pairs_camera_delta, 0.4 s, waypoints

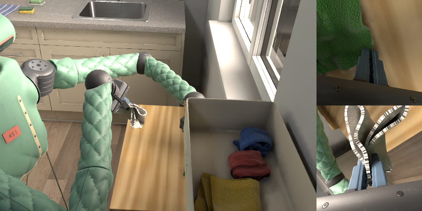R -120 0 1246, 36 36 86, -48 86 -16, 10. L 148 166 1396, 2 85 52, -76 -33 56, 3. Camera 933, 3 -83 -56

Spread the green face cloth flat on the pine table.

R: position x=+11 y=-23 z=-54 rotation rx=-2.2 ry=+0.0 rz=+1.9 grip=-10 | L: position x=-11 y=-20 z=+0 grip=+2
